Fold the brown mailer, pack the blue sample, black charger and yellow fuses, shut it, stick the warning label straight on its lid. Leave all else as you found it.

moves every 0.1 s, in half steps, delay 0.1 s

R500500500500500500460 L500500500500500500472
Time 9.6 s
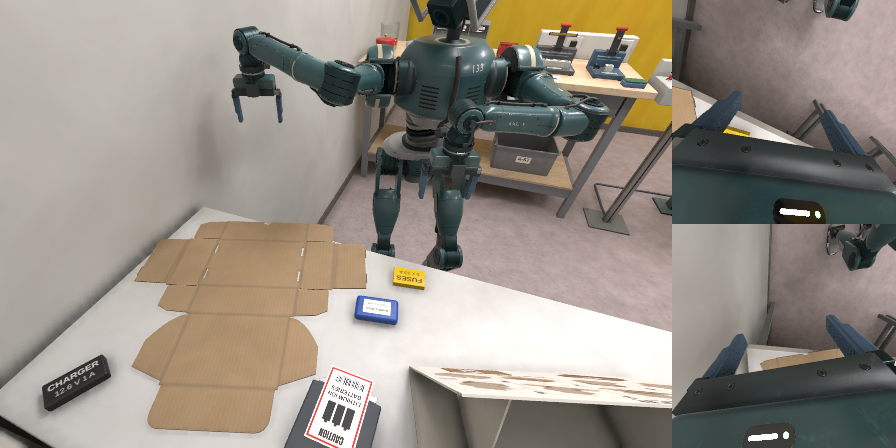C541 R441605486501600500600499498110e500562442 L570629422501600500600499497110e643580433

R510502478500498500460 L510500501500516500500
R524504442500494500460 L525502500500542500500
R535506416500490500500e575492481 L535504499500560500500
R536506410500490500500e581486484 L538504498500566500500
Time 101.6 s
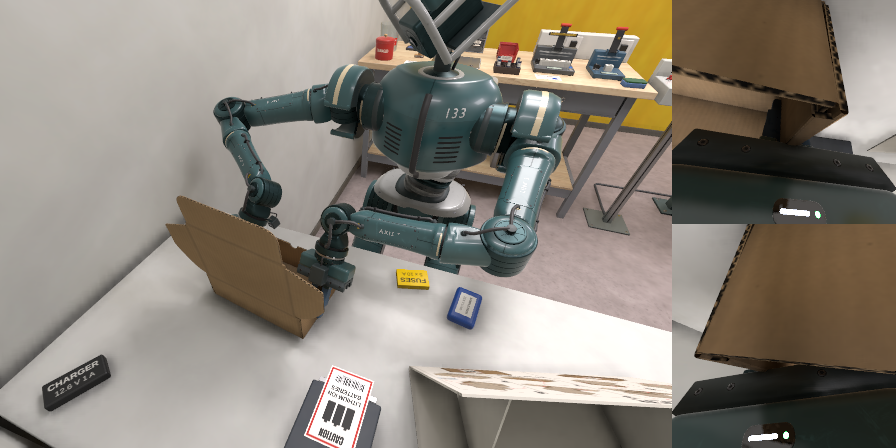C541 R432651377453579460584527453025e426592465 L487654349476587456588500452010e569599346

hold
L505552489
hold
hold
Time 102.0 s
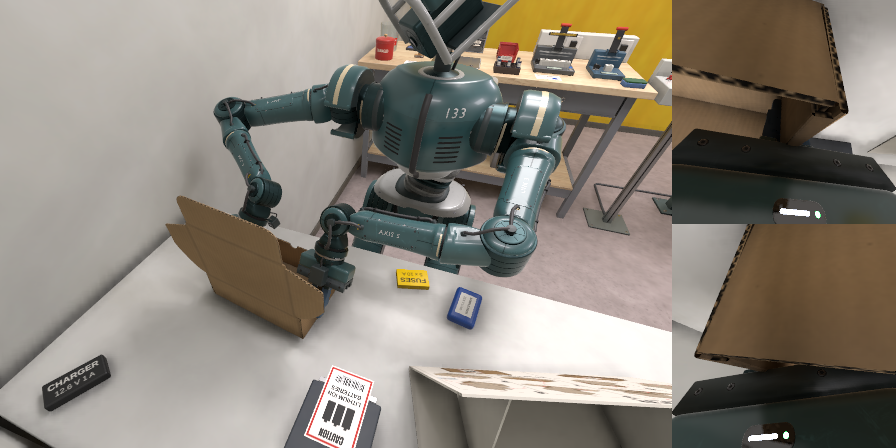C541 R432651377453579460584527453025e426592465 L487654349477587457588500452010e569599346

R494514498 L503536488
R494508498 L503520490
R494502498 L501504490e505492495
R494496498 L501492490
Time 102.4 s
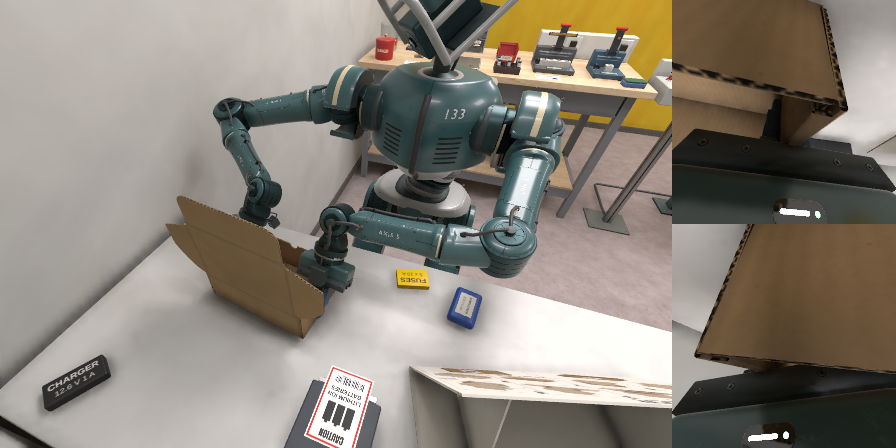C541 R432651377453579460584527453026e426592465 L487654349477588458588500452010e569599346

L501490490
R496498501 L502492494
hold
hold
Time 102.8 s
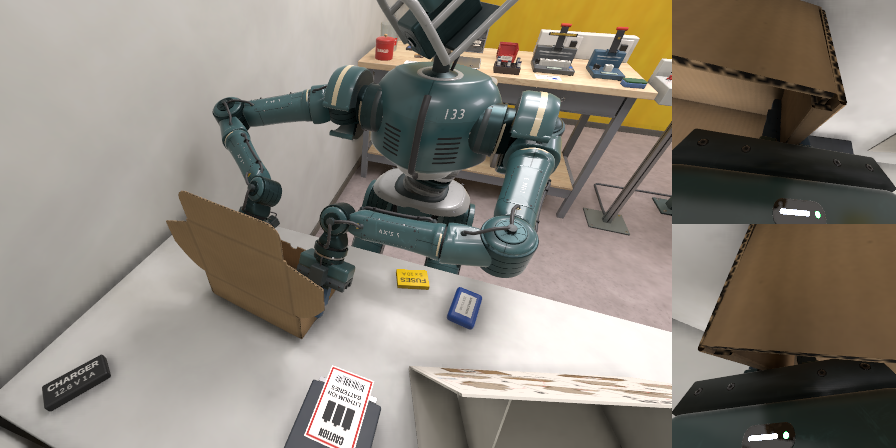C541 R432650376453578458584526453025e426592466 L487653348477587457587500452009e569598345

B499500501
B490500510
B475499526
L505496497 B460498543
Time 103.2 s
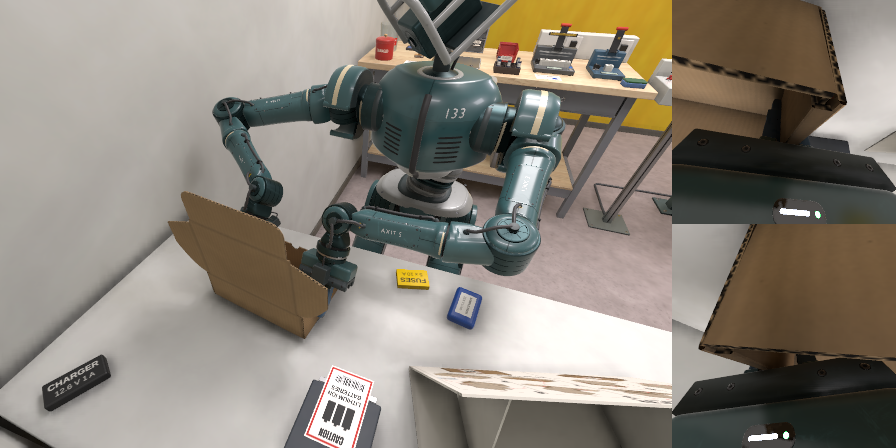C541 R434650376454578458585526455025e426592466 L490653349478587457588500453009e571597347

B452498551
B453498551
B462499541
B477499525
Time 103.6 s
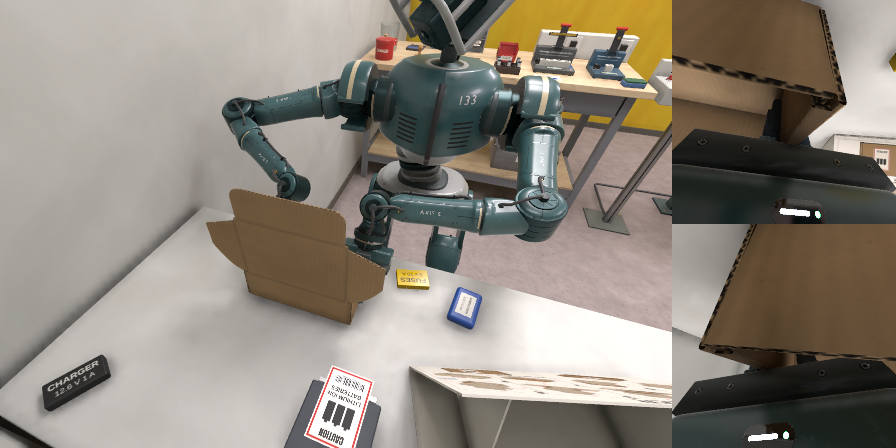C541 R453650377460578451591526468025e432592464 L513653358484587453594500466009e592597366

hold
hold
hold
hold
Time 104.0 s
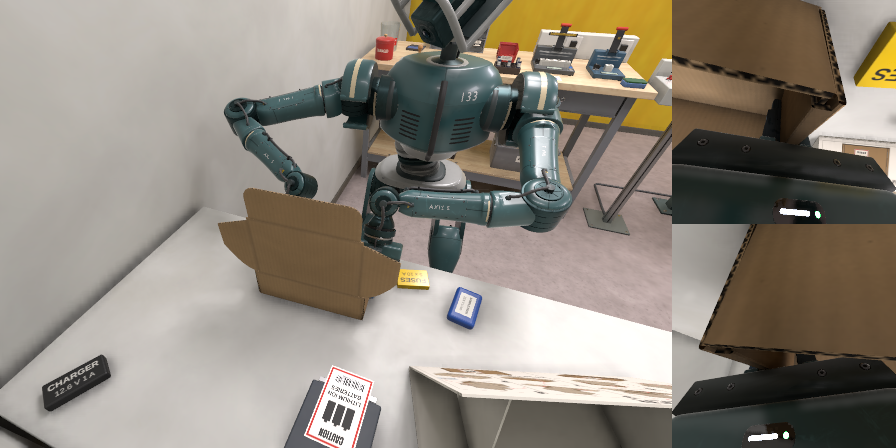C541 R457650377462578450592526470025e434592464 L516653360485587453595500469009e598597373

hold
hold
R500500500500500500500 L500500500500500500500
hold
hold
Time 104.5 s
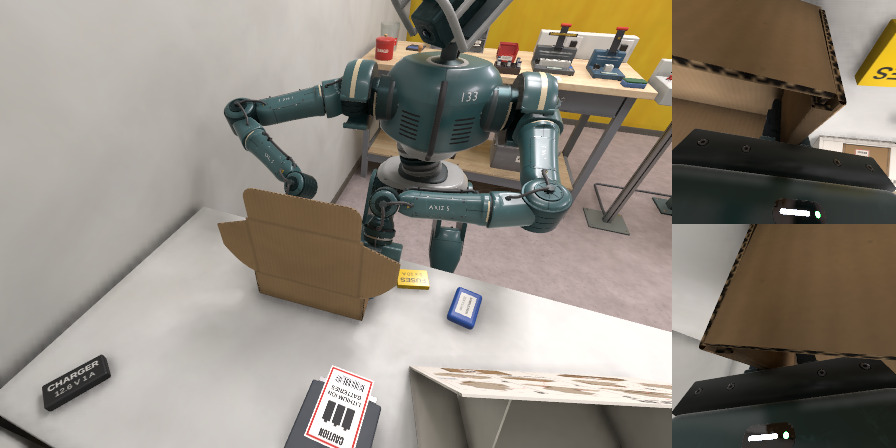C541 R457650377462578450592526470024e434592464 L516653360485587453595500469009e598597373

R500500500499500502507
R500500500499500502516 L500500500500500500517
hold
hold
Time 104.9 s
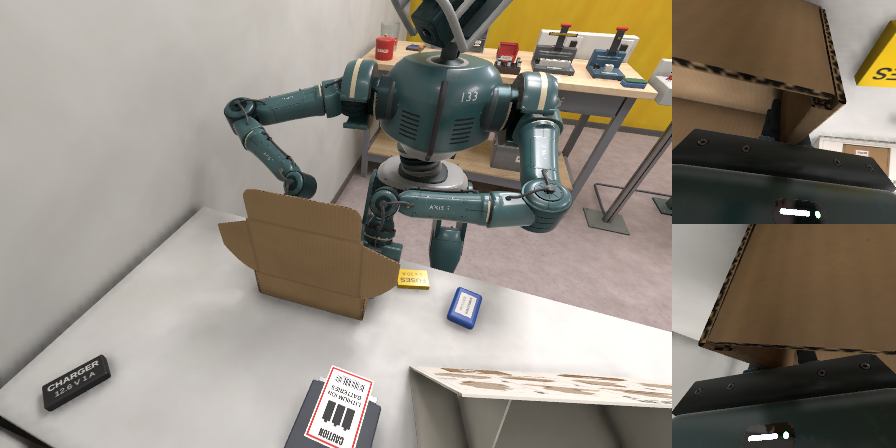C541 R457650377462578450592526470031e434591464 L516653360485587454595500469015e598598373

hold
hold
hold
R500490500 L501488502
R503456505 L503452511
